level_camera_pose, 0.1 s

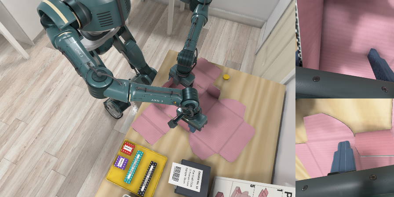R 157 803 276, 19 96 -18, -70 27 67, 0. L 119 850 503, -5 100 -7, 72 -1 -69, 92. Base. Camera 865, -3 88 47, 100 4 0
R539701319519596482430527567000 L530713376495600493572499431092 B500500500

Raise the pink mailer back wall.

R538703320519596481430527567000 L529715376491600495572503430092
